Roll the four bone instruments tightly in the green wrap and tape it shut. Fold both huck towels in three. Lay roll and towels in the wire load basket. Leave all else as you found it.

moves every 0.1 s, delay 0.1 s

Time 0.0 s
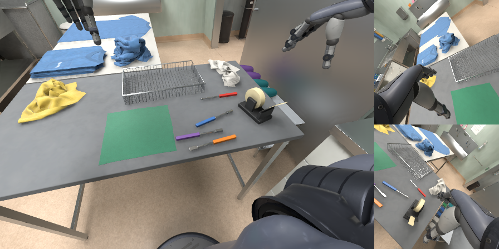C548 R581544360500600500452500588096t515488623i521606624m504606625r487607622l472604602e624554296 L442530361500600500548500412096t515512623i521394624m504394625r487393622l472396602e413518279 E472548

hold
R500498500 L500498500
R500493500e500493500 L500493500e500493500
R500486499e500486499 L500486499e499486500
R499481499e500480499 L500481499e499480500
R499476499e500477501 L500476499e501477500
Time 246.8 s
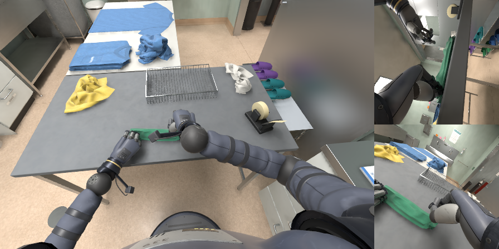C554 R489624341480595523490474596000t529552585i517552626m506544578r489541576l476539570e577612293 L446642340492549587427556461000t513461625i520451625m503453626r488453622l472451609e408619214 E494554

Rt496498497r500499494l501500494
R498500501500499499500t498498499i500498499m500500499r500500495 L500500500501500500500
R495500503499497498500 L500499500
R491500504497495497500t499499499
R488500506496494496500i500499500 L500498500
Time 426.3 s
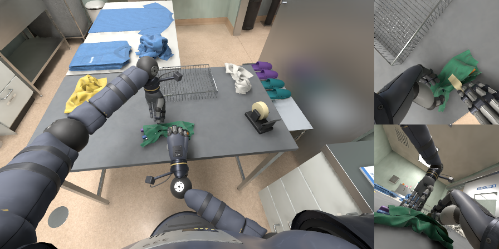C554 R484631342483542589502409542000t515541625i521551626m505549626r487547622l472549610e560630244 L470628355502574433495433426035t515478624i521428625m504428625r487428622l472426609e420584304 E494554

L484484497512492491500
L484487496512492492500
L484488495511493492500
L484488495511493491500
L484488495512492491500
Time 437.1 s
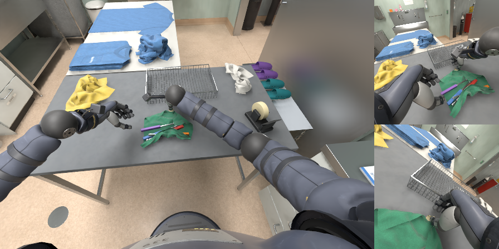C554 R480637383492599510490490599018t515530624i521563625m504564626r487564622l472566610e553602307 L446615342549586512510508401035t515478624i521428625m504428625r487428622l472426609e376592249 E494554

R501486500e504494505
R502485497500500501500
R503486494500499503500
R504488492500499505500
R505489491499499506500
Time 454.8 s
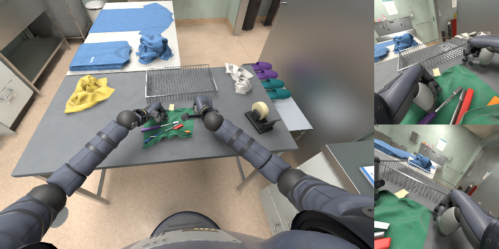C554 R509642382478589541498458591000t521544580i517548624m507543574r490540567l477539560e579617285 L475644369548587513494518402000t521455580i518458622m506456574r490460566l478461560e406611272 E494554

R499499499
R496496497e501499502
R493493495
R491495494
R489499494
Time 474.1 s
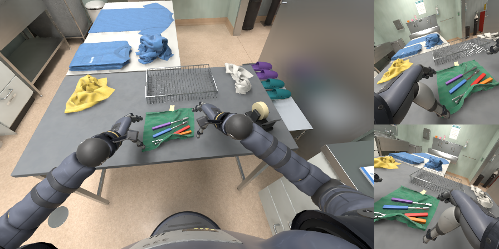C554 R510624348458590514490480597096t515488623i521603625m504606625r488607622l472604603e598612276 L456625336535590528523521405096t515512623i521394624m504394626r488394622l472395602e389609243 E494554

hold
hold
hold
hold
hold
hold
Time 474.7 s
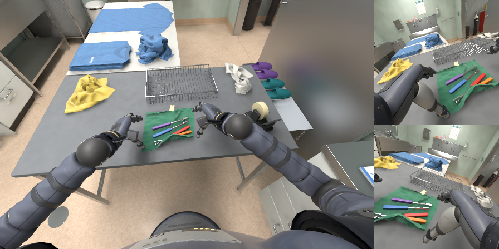C554 R510624348458590514490480597096t515488623i521603625m504606625r488607622l472604603e598612276 L456625336535590528523521405096t515512623i521394624m504394626r488394622l472395602e389609243 E494554

hold
hold
hold
hold
hold
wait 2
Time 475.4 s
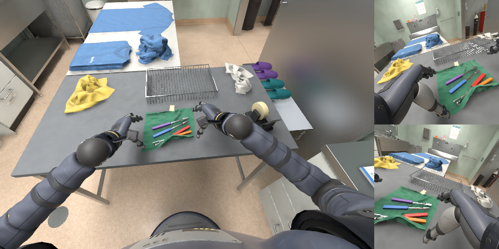C554 R510624348458590514490480597096t515488623i521603625m504606625r488607622l472604603e598612276 L456625336535590528523521405096t515512623i521394624m504394626r488394622l472395602e389609243 E494554

hold
hold
hold
hold
hold
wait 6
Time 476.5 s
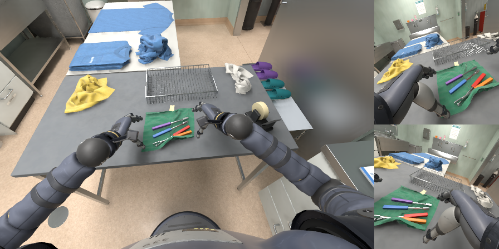C554 R510624348458590514490480597096t515488623i521603625m504606625r488607622l472604603e598612276 L456625336535590528523521405096t515512623i521394624m504394626r488394622l472395602e389609243 E494554

hold
hold
hold
hold
hold
hold
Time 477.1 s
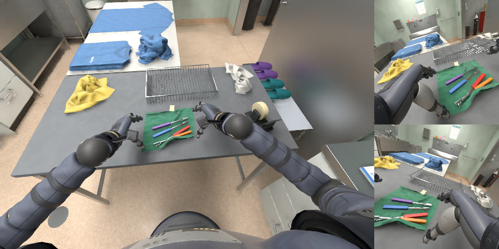C554 R510624348458590514490480597096t515488623i521603625m504606625r488607622l472604603e598612276 L456625336535590528523521405096t515512623i521394624m504394626r488394622l472395602e389609243 E494554

hold
hold
hold
hold
hold
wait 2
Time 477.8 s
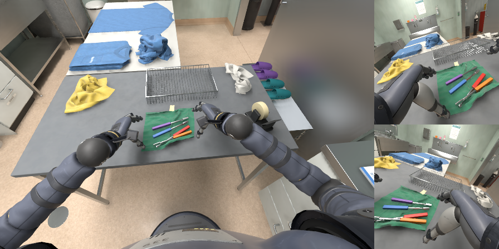C554 R510624348458590514490480597096t515488623i521603625m504606625r488607622l472604603e598612276 L456625336535590528523521405096t515512623i521394624m504394626r488394622l472395602e389609243 E494554

hold
hold
hold
hold
hold
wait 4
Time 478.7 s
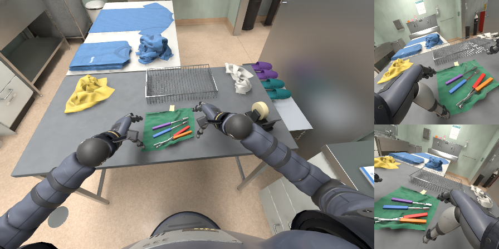C554 R510624348458590514490480597096t515488623i521603625m504606625r488607622l472604603e598612276 L456625336535590528523521405096t515512623i521394624m504394626r488394622l472395602e389609243 E494554

hold
hold
hold
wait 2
R499501501499500498500 L501500503500501500500t500494501i500504501m500502499r500502500l500502501
R498501502499500497500 L502501506500502500500t500491502i500510502m500504500r500505500l500503502
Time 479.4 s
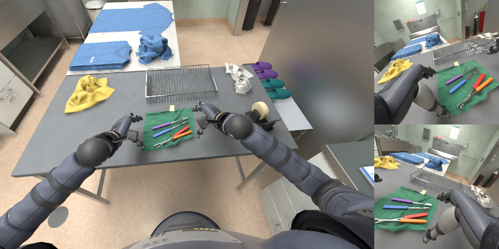C554 R510624348458590514490480597096t515488623i521603625m504606625r488607622l472604603e598612277 L456625336535590528523521405096t515512623i521395624m504394626r488394622l472396602e389609244 E494554

R496501503499499496500 L503501510499503500500t500491501i500509501m500505500
R495502503498499495500 L504501512499504500500t500494500i500506500m500506500r500504500
R495503503498500494500 L505501512499505501500t500496500i500504500m500505500r500505500l500503502
R495503504498500494500 L505501512499505501500t500496500i500505500m500505500l500503502
R495502504498499494500 L504501513499504500500t500495500i500505500m500505500r500505500l500503502
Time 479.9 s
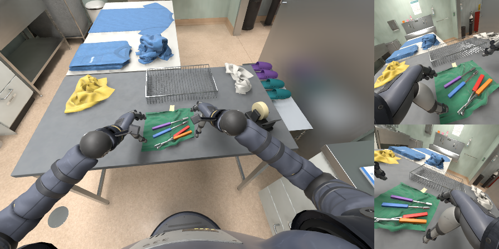C554 R508625349466593512488483598096t515488623i521603625m504606625r488607622l472604603e594612281 L457625341536590524517519403083t515501624i521405625m504401625r488400622l472399604e390608249 E494554

R495502504498499494500 L504501513499504500500t500495500i500505500m500505500r500505500l500503502
R495503504498500494500 L504501512499505500500t500495500i500505500m500505500r500505500l500504502
R495503503498500495500 L505501512499505500500t500495500i500505500m500505500r500505500
R495502503499499495500 L505501512499504500500t500496500i500505500m500505500r500505500l500505502
R495502503498499494500 L505501513499504501500t500496500i500505500m500505500r500505500
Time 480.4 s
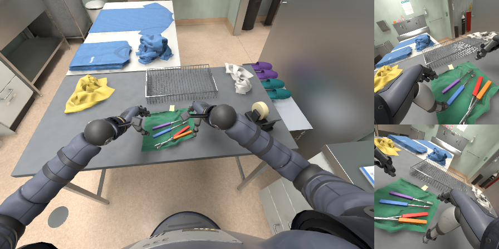C554 R506627351477597507485489598096t515488623i521603625m504606625r488607622l472604603e587611288 L460626348537591519507517402066t515493624i521414625m504410625r488409622l472405607e392607257 E494554

R495502504498500494500 L504501513499505501500t500496500i500505500m500505500r500505500l501504501
R495503504498500494500 L504501513499505500500t500496500i500505500m500505500r500505500l501505501
R494503504498499494500 L504501512499504500500t500496500i500505500m500505500r500505500l500506501
R495502503498499494500 L504501512499504500500t500496500i500505500m500505500r500505500l500506500
R496502503499500495500 L504500511499504500500t500496500i500505500m500505500r500505500l500505500
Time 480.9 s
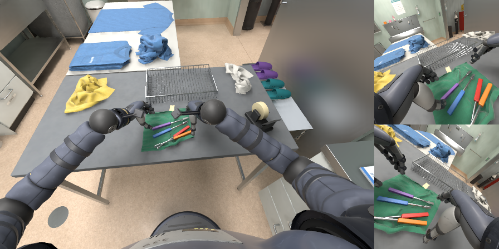C554 R503629353488599503483494598096t515488623i521603625m504606625r488607622l472604603e581610294 L463627355538592514499515401053t515488624i521422625m504417625r488417622l473414609e393605265 E494554

R496502503499500496500 L504500510500504500500t500496500i500505500m500505500r500505500l500504500
R496502502499500497500 L503500508500503500500t500496500i501505500m500505500r500505500l500505500
R497501501499500497500 L502501506t500496500i501505500m500505500r500505500
R499501501 L501500503500501500500t500496500i500505500m500505500r500505500l500504500
Lt500496500i500505500m500505500r500505500l500504500
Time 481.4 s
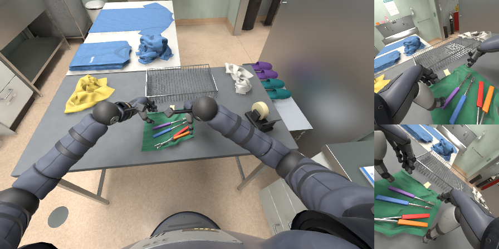C554 R502630354495600501483498598096t515488623i521603625m504606625r488607622l472604603e577609296 L464627359539592511494514401040t515482624i521430625m504425625r488424622l473422609e395604268 E494554

Lt500496500i500505500m500505500r500505500l500505500
Lt500496500i500505500m500505500r500505500l500504500
Lt500496500i500505500m500505500r500505500l500505500
Lt500495500i500505500m500505500r500505500l500505500
R500500500 L502501501500500501500t500495500i500505500m500505500r499505500l500505500
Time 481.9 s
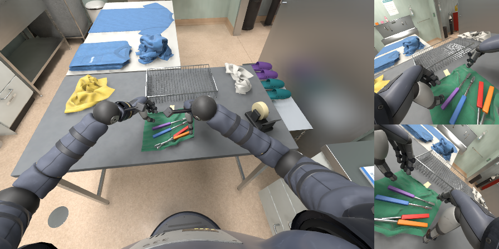C554 R502630355495600501483498598096t515488623i521603625m504606625r488607622l472604603e577609296 L464627360539592511493514401026t515476624i521437625m504433625r488432622l472429609e395604268 E494554

R499502501500499500500 L504503503t500495500i500505500m500505500r499505500l500505500
R498504502 L506505507t500495500i500505500m500505500r500505500l500505500
R497505503 L507506510t500495500i500506500m500505500r500505500l500505500
R496506504 L508507511t500495500i500506500m500505500r500505500l500505500
R496507504 L508507511t500495500i500506500m500505500r500505500l500505500
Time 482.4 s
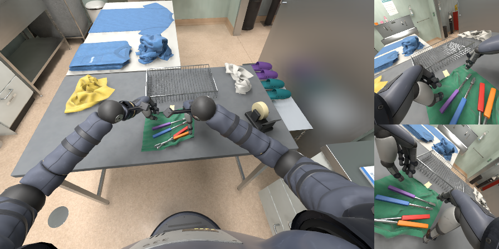C554 R501632356495600501482498598096t515488623i521603625m504606625r488607622l472604603e576609296 L467629363538592511493514401011t515469625i521445626m504441625r487440622l472437609e398605272 E494554

R497506504 L508507511t500495500m500505500r500506500l500506500
R497506503 L508507511t500495500m500505500r500506500l500506500
R497506503 L508507510t500495500m500505500r500505500l500506500
R497507503 L507507510t500495500
R498507502 L506509508t500494500
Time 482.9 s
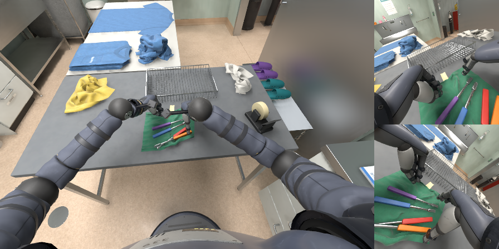C554 R499635358495600501482498598096t515488623i521603625m504606625r488607622l472604603e575610296 L471633369538592510493514401000t515462625i521450626m504448626r487448622l472445609e404607276 E494554

R499507501 L505511506t500495498i500503499m500502499
R499507500 L504512504t500493497i499504498m500502499e504501503
R500507500 L503511503t500497499i499503499m500501500
R500506500 L501509502t501496499m500501500
R500504500 L501508501t501496499i500503499
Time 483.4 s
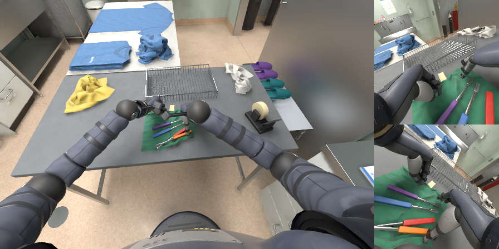C554 R498639358495600501482498598096t515488623i521603625m504606625r488607622l472604603e574611295 L473639372538592511493514401000t515459624i521449626m504450625r487449622l472447609e407607277 E494554

L500505500t501497499i500503499
Lt501493498i500508497m500502499r500504500l501505500
R500500500 Lt501489496i499510496m500503498
Lt501488496i499510496
hold
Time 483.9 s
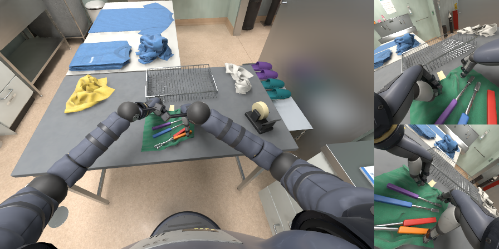C554 R498640358495600501482498598096t515488623i521603625m504606625r488607622l472604603e574611295 L473641372538592511493514401000t514458624i521450625m504451625r487452622l473451610e407608277 E494554

Lt502489496
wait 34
L501501500499500500500
L501502501
L500503500
L500503500
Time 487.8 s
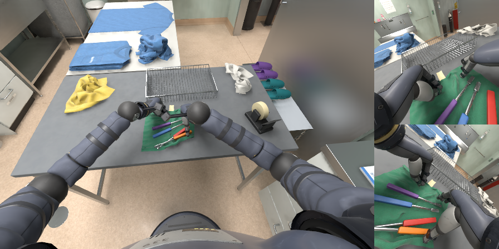C554 R498640358495600501482498598096t515488623i521603625m504606625r488607622l472604603e574611295 L474641372538592510493514401000t514458624i522451625m504451624r488454621l473452609e407608277 E494554

hold
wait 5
R500501500
R500503499
R500505498500501499500e501499500
R500506498
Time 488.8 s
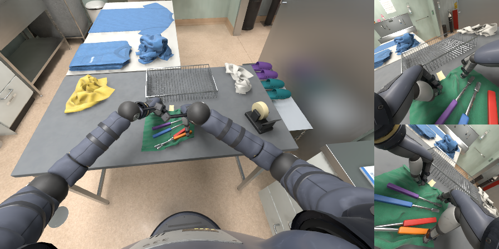C554 R498641358495600501482498598096t515488623i521603625m504606625r488607622l472604603e575611295 L474641372538592510493514401000t514458624i522451625m504451624r488454621l473452609e407608277 E494554

R500506498
L500503499
hold
hold
hold
R500500499499500499500
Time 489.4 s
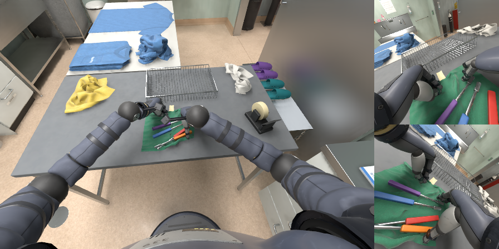C554 R498643357495600502483498598096t515488623i521603625m504606625r488607622l472604603e575612294 L474641372538592510493514401000t514458624i522451625m504451624r488454621l473452609e407608277 E494554

R501501497
R501501495
R501500493
R501500492
R501501492
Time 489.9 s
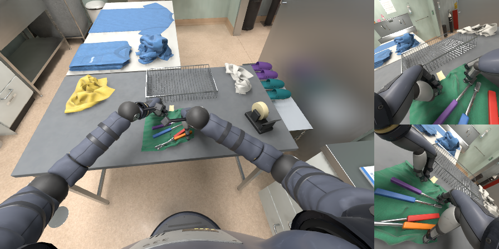C554 R499643355496600501483499599096t515488623i521603625m504606625r488607622l472604603e575612293 L474641372538592510493514401000t514458624i522451625m504451624r488454621l473452609e407608277 E494554

R502501493
R502500493
R502500493
R501500493
R501501493
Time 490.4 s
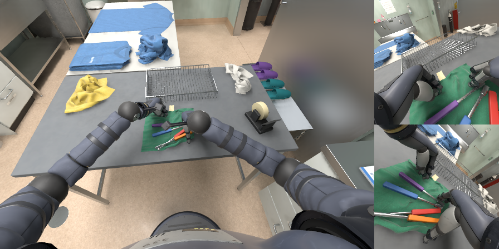C554 R500643351496600501483499599096t515488623i521604625m504606625r488607622l472604603e577613291 L474641372538592510493514401000t514458624i522451625m504451624r488454621l473452609e407608277 E494554

R501501494
R501500495
R500500497
R500500499
hold
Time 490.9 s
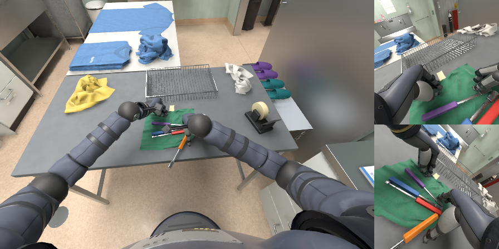C554 R500643348496600501483499599096t515488623i521604625m504606625r488607622l472604603e578614290 L474641372538592510493514401000t514458624i522451625m504451624r488454621l473452609e407608277 E494554

R500500500
hold
hold
hold
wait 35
R500490500500499500500t500502501i500498501m500497500r500497500l500498501
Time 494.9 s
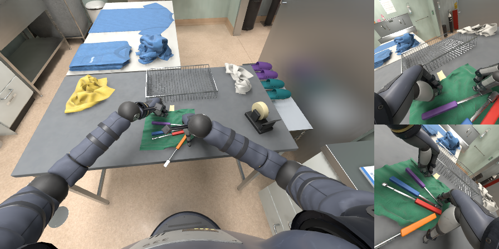C554 R500643348496600501483499599096t515488623i521604625m504606625r488607622l472604603e578614290 L474641372538592510493514401000t514458624i522451625m504451624r488454621l473452609e407608277 E494554

R500481500500498500500t500505501i500496500m500495500r500495500l500496502
R498483496500492499500i500496500r500495500
R496490492500486499500t500504501i500499500m499500500r500496500
R495493490500483499500t500507501i500499500m500499500
R496494489500483499500t500502500i501500500m500497500
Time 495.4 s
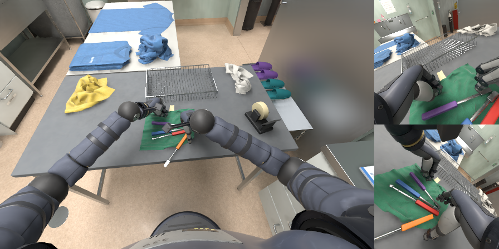C554 R499636346497600501468499595093t515493624i521600625m504603625r488601622l473597606e581611293 L474641372538592510493514401000t514458624i522451625m504451624r488454621l473452609e407608277 E494554

R495494488500483499500e511491506
R495495489500484499500i500501500
R496495490500485499500
R497496491499486499500
R497497493499489500500
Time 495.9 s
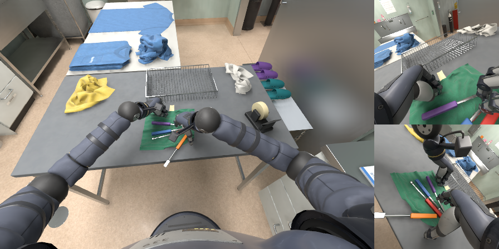C554 R497633339500600500442500581090t516495624i521600625m504599625r488600622l473597606e585607295 L474641372538592510493514401000t514458624i522451625m504451624r488454621l473452609e407608277 E494554

R498498495500492500500
R499499498
hold
hold
R500500500
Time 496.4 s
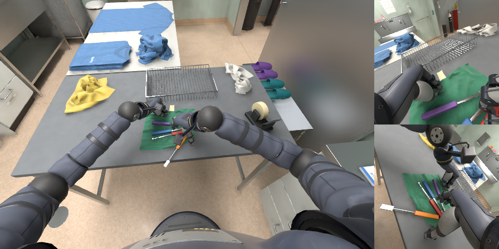C554 R496632338500600500434500575090t515495624i521600625m504599625r488600622l473597606e586606296 L474641372538592510493514401000t514458624i522451625m504451624r488454621l473452609e407608277 E494554

hold
Rt499498500i499501500m500491499r500496500
Rt499496500i497503500m500470491r500478497l500491503
Rt500495499i496505498m501452470r501447476l503463499
Rt500495499i495504499m502456458r502448456l507443475
Ri497503499m501476463r503467454l505455452
Rm501492481r502490471l502482459
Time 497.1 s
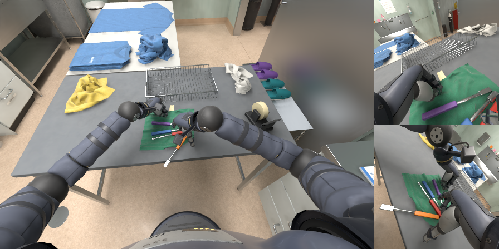C554 R496632338500600500434500575072t515488623i515605624m505545585r490542581l479539584e586606296 L474641372538592510493514401000t514458624i522451625m504451624r488454621l473452609e407608277 E494554

Rm501498493l499500479
Rm501499495r500499494l501500494
Rr500501495l501500495
Rm500500497
Rl500500499
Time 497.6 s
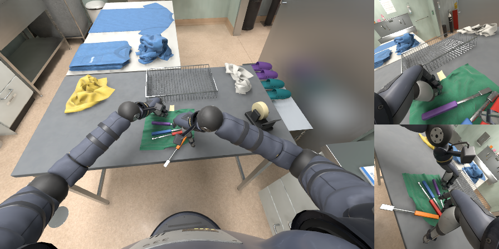C554 R496632338500600500434500575072t515488623i515606624m506543574r490540566l479538560e586606296 L474641372538592510493514401000t514458624i522451625m504451624r488454621l473452609e407608277 E494554

Rl500501500
hold
R500500500500499500500t500507502i500493502
R499501499500498500500t500512502i500489502
R498503498500496500500t500511501i500488501
R498504497500495500500t500510499i500488495
R498505496500494500500t500508495i500490491
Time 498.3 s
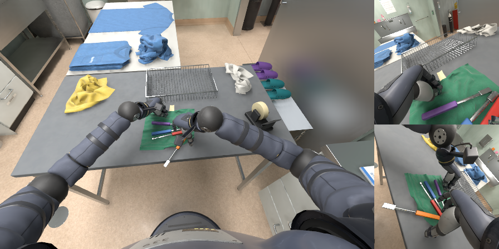C554 R495633337500600500430500572052t515500625i515591625m506543574r490541566l479539560e587606296 L474641372538592510493514401000t514458624i522451625m504451624r488454621l473452609e407608277 E494554

R498505495500493500500t500510489i501487483
R498505496500493500500t501512483i501489486
R498505496500494500500t501510486i501490491
R498505496499494500500t501512492i501491498
R498505496500493500500t501510497i501495500
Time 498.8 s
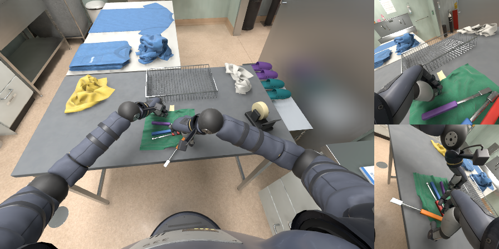C554 R494636334500600500422500563025t516518607i517572607m506543574r490541566l479539560e588605295 L474641372538592510493514401000t514458624i522451625m504451624r488454621l473452609e407608277 E494554

R498505496500493500500t500505499i500496500
R497505496500494500500t500501500
R497505496500494500500
R498505496500493500500t500501500
R498505497500494500500i500498500l500500499
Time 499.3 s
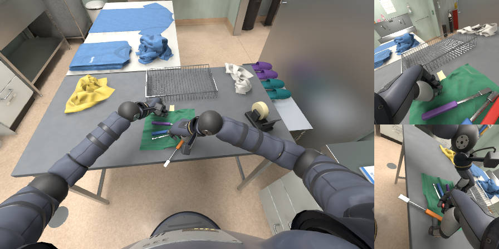C554 R493639332500600500415500552018t517523607i517569607m506543574r490541566l479539560e589605295 L474641372538592510493514401000t514458624i522451625m504451624r488454621l473452609e407608277 E494554

R498504497500495500500t500502500i500499500
R498503497500495500500t500502500i500498500
R499502497500496500500i500501500
R499502498
R499501499499499500500l500500501
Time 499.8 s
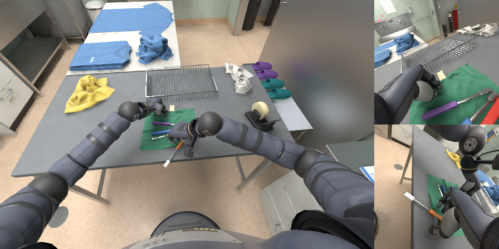C554 R492640331500600500411500546015t517526606i517568608m506543574r490541566l479539559e589605296 L474641372538592510493514401000t514458624i522451625m504451624r488454621l473452609e407608277 E494554

hold
R500500501
hold
hold
R500500501501500500500
hold
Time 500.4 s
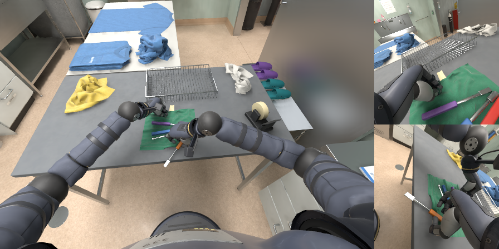C554 R492640331500600500411500545015t517526606i517569608m506543574r490541566l479539560e589604296 L474641372538592510493514401000t514458624i522451625m504451624r488454621l473452609e407608277 E494554

hold
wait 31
R501504499500503500500
R501508498500505501500
R501509498500505501500
R501509499500505500500
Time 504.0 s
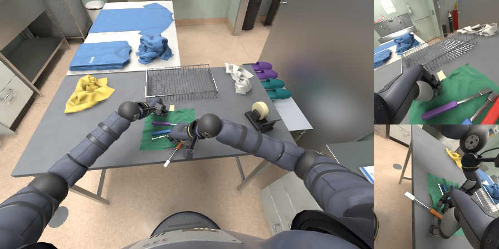C554 R492643330499600500413499549015t517526606i517569608m506543574r490541566l479539560e589606293 L474641372538592510493514401000t514458624i522451625m504451624r488454621l473452609e407608277 E494554

R501509499500506500500
R501509499500506500500
R501505500
R500502500
hold
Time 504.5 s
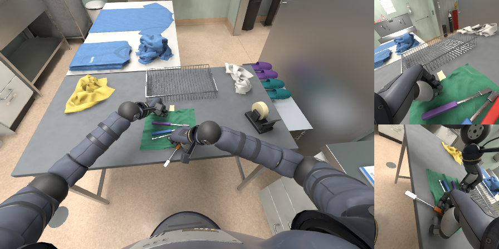C554 R493646330499600500417499556015t517526606i517569608m506543574r490541566l479539560e589608291 L474641372538592510493514401000t514458624i522451625m504451624r488454621l473452609e407608277 E494554

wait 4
R500501500499500499500
hold
hold
hold
R500501500
hold
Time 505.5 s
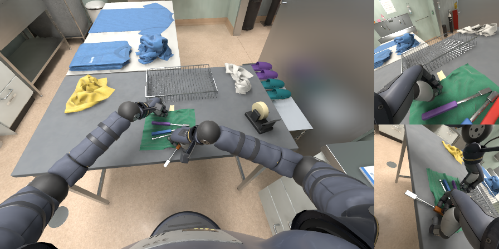C554 R493647330500600500417501556015t517526606i517569608m506543574r490541566l479539560e588608291 L474641372538592510493514401000t514458624i522451625m504451624r488454621l473452609e407608277 E494554

hold
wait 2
Rt501505500i500495500
hold
Ri501495500
Ri500495500
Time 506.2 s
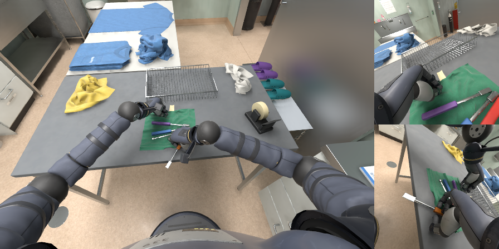C554 R493647330500600499417501556009t517530606i518564608m506543574r490541566l479539560e588609291 L474641372538592510493514401000t514458624i522451625m504451624r488454621l473452609e407608277 E494554

Rt500501500i500495500
Rt500501500i501495500
Rt500503500i501495500
Rt500503500i501495500
R500501500t500501499i500498499
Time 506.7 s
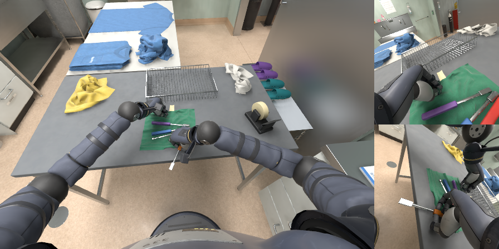C554 R493647330500600500417501556004t517532607i519559609m506543574r490541566l479539560e588609291 L474641372538592510493514401000t514458624i522451625m504451624r488454621l473452609e407608277 E494554

Rt501504498i501495497m500500498r500500498l500500498
R501502500t501507497i501493496m500500497r500500497
R500502501m500500497l501500497
R500502500m500500497r500500497
Rm500500497r500500497l501501497
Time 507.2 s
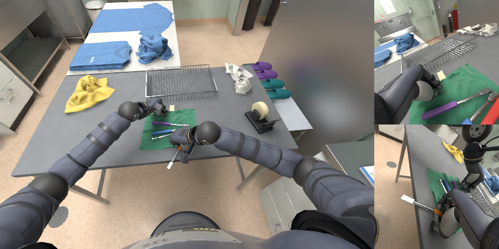C554 R493647330500600500417500556003t518533606i518558608m506543571r490541563l479539557e588609291 L474641372538592510493514401000t514458624i522451625m504451624r488453621l473452609e407608277 E494554

Rm500500497
Rm500500497r500500497l500500498
Rm500500497l500500498
Rm500500497r500500497l500500498
hold
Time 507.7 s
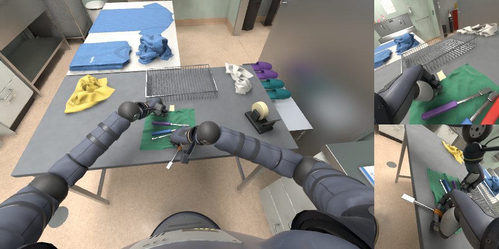C554 R493647330500600500417500556003t518533606i518558608m506543566r491540558l479540553e588609291 L474641372538592510493514401000t514458624i522451625m504451624r488454621l473452609e407608277 E494554

Rm500501497r499501498l500501498
hold
R501500501
R501497501m500501499r500501499l500501499
R500494501
R499492501
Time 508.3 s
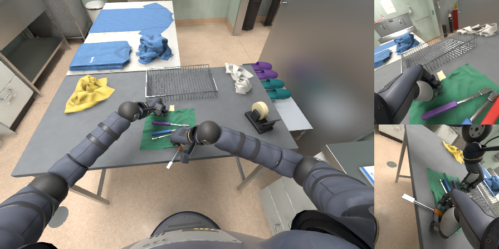C554 R493646330500600499417501556003t518533606i518558608m506545563r490542557l478542551e588608291 L474641372538592510493514401000t514458624i522451625m504451624r488454621l473452609e407608277 E494554

R500491501t500506497i501492496r500501499
R500491500
R500494500
hold
R500499501
